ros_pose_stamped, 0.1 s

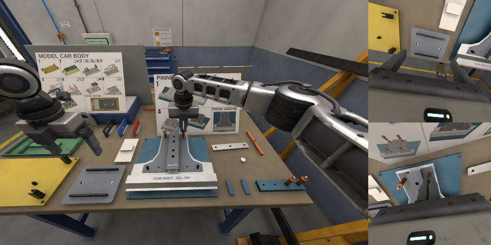R 521 4 98, 0 1 -100, 3 -100 -1, 5. L 350 310 166, 0 0 -100, 0 -100 0, 110. Base. Head 0 39. Camera 126 0 452, 78 0 -63, 0 -100 0
right_pose: {position: {x: 0.5207, y: 0.0037, z: 0.0980}, orientation: {x: -1.000, y: -0.015, z: -0.001, w: 0.003}}
right_gripper: {position: 0.0053}
left_pose: {position: {x: 0.3498, y: 0.3101, z: 0.1655}, orientation: {x: -1.000, y: -0.001, z: 0.001, w: 0.000}}
left_gripper: {position: 0.1100}
base: {forward: 0.0000, left: 0.0000, turn_left: 0.000}
head: {pan: 0.001, tilt: 0.680}

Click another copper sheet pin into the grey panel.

right_pose: {position: {x: 0.5207, y: 0.0027, z: 0.1010}, orientation: {x: -1.000, y: -0.014, z: 0.000, w: 0.001}}
right_gripper: {position: 0.0003}
left_pose: {position: {x: 0.3500, y: 0.3099, z: 0.1662}, orientation: {x: -1.000, y: -0.001, z: 0.001, w: 0.000}}
base: {forward: -0.0001, left: 0.0000, turn_left: 0.000}
